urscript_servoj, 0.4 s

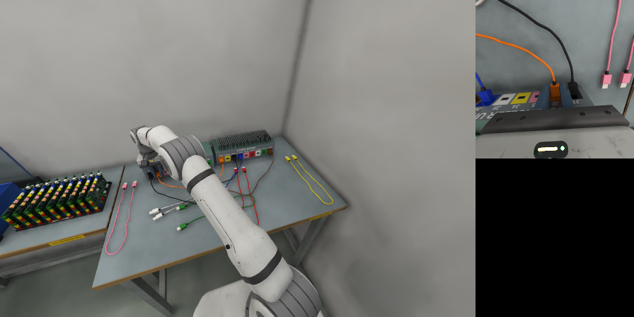R joints -27 56 55 0 69 26, 695 320 48, 0 0 -100, 0 100 0, 19. Torso joints 402. Base. Camera 6 125 644, 74 -23 -64, -30 -96 0
servoj([-0.4669, 0.9693, 0.9643, 0.0013, 1.2070, 0.4619])
rq_move(211)
set_torso([0.402])
set_base([0.000, 0.000, 0.0000])

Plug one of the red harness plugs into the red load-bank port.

servoj([-0.4643, 0.9510, 0.9575, 0.0027, 1.2363, 0.4604])
rq_move(182)
